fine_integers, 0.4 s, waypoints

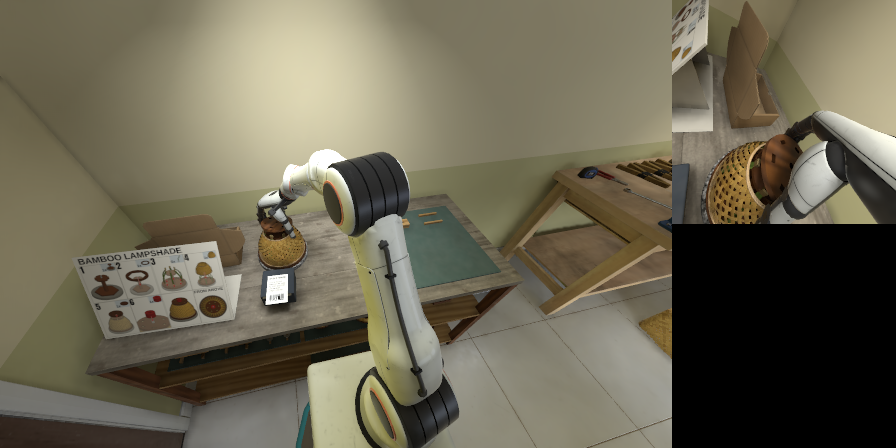R 689 252 172, -1 0 -100, 70 71 -1, 136, tips 21 -15 175, 34 146 178, 9 148 178, -14 57 90, -31 56 82. Base. Camera 22 142 822, 69 -14 -71, -19 -98 0
68945,25181,17207,-11871,-29044,109,13630,2112,-1488,17537,3350,14585,17775,925,14801,17771,-1392,5665,9015,-3053,5578,8154,0,0,0

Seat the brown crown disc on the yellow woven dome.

68948,25215,17499,-11870,-29044,107,13630,2101,-1431,17554,3350,14785,17675,888,14680,17763,-1392,5665,9315,-2990,5571,8374,-2,-5,-1
